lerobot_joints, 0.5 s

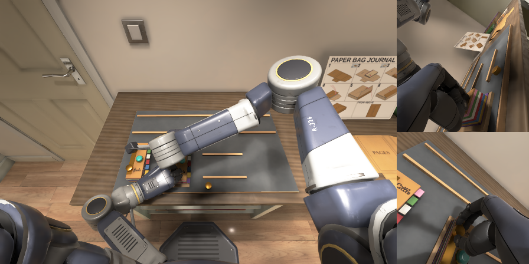R joints -6 92 -110 99 52 -83 114, 399 87 956, 0 0 -100, 100 1 0, 15, tips 14 32 124, 24 63 125, 6 62 124, -10 43 56, -22 42 51. L joints 72 -45 -22 126 58 -106 -119, 302 69 945, 53 -40 -74, -25 77 -59, 0, tips 21 -44 81, 17 -51 125, 6 -44 74, -10 -40 66, -22 -39 59. Torso joints 629. Base. Head 0 54. Camera 105 1 1481, 59 0 -81, 0 -100 0
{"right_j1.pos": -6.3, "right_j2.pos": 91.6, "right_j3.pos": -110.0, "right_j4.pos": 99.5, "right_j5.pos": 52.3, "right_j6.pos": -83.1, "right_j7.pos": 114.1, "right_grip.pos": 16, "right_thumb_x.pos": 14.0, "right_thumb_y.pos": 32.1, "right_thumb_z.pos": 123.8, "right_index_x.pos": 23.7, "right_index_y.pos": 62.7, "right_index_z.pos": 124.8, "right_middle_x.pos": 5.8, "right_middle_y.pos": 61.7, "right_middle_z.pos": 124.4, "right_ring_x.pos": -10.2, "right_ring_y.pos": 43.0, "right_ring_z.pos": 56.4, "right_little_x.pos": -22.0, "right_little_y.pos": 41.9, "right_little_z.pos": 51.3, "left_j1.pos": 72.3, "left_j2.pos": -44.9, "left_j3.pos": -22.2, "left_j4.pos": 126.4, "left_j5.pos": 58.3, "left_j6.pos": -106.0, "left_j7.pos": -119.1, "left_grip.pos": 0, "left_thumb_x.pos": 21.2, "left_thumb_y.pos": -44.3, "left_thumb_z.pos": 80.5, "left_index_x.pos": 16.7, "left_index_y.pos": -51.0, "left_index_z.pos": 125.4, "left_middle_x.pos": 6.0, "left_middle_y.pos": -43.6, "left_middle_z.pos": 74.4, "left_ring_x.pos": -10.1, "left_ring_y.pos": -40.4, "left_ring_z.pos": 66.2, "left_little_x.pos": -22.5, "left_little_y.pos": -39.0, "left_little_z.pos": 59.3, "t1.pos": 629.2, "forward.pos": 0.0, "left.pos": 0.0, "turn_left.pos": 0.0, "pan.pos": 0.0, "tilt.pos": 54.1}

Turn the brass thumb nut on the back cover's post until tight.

{"right_j1.pos": -6.2, "right_j2.pos": 91.8, "right_j3.pos": -109.9, "right_j4.pos": 99.3, "right_j5.pos": 52.6, "right_j6.pos": -83.1, "right_j7.pos": 113.8, "right_grip.pos": 22, "right_thumb_x.pos": 14.0, "right_thumb_y.pos": 28.5, "right_thumb_z.pos": 124.2, "right_index_x.pos": 23.8, "right_index_y.pos": 66.4, "right_index_z.pos": 125.0, "right_middle_x.pos": 5.8, "right_middle_y.pos": 66.1, "right_middle_z.pos": 124.5, "right_ring_x.pos": -10.3, "right_ring_y.pos": 43.0, "right_ring_z.pos": 56.2, "right_little_x.pos": -21.5, "right_little_y.pos": 41.8, "right_little_z.pos": 51.6, "left_j1.pos": 72.3, "left_j2.pos": -44.8, "left_j3.pos": -22.3, "left_j4.pos": 126.0, "left_j5.pos": 57.8, "left_j6.pos": -105.7, "left_j7.pos": -119.1, "left_grip.pos": 0, "left_thumb_x.pos": 22.0, "left_thumb_y.pos": -44.2, "left_thumb_z.pos": 81.2, "left_index_x.pos": 16.7, "left_index_y.pos": -50.8, "left_index_z.pos": 124.3, "left_middle_x.pos": 5.8, "left_middle_y.pos": -43.5, "left_middle_z.pos": 74.2, "left_ring_x.pos": -10.0, "left_ring_y.pos": -40.2, "left_ring_z.pos": 66.5, "left_little_x.pos": -22.2, "left_little_y.pos": -38.3, "left_little_z.pos": 59.9, "t1.pos": 628.9, "forward.pos": 0.1, "left.pos": 0.1, "turn_left.pos": 0.0, "pan.pos": 0.0, "tilt.pos": 54.1}
